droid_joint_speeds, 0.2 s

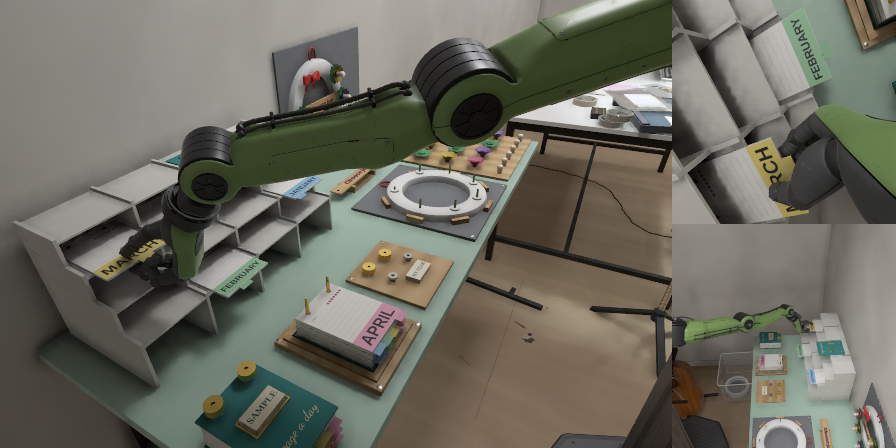R joints 62 35 17 -51 -166, 647 -653 170, 67 -68 -30, -31 11 -94, 11, tips 15 34 125, 24 60 126, 6 59 126, -10 41 66. Torso joints 756. Base. Camera 726 -85 518, -52 -67 -53, -77 64 -5

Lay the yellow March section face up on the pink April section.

[0.00, 0.00, 0.00, 0.00, 0.00, 0.98, 0.000, 0.011, 0.000, 0.001, -0.012, 0.001, -0.002, -0.012, 0.001, 0.000, 0.000, 0.000, 0.000, 0.000, 0.000, 0.00]
